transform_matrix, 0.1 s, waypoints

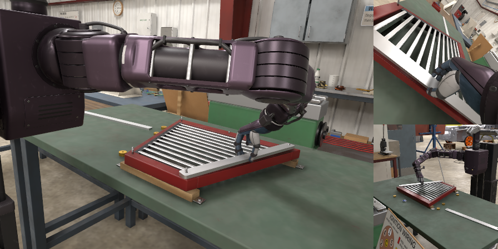R 458 -317 66, -3 1 -100, 29 96 0, 25, tips 12 19 105, 20 57 105, 4 56 105, -9 36 47, -18 35 43. Base. Camera -200 -575 335, 78 56 -27, 60 -80 7
matrix: -0.956 0.293 -0.031 0.458 0.293 0.956 0.013 -0.317 0.033 0.004 -0.999 0.066; gripper: 0.025; thumb: 0.012 0.019 0.105; index: 0.020 0.057 0.105; middle: 0.004 0.056 0.105; ring: -0.009 0.036 0.047; little: -0.018 0.035 0.043
base: 0.000 0.000 0.000

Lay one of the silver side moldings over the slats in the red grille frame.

matrix: -0.954 0.299 -0.029 0.459 0.299 0.954 0.011 -0.317 0.031 0.002 -1.000 0.066; gripper: 0.010; thumb: 0.013 0.041 0.099; index: 0.018 0.046 0.102; middle: 0.004 0.047 0.101; ring: -0.008 0.035 0.047; little: -0.018 0.034 0.043
base: 0.001 -0.001 -0.001
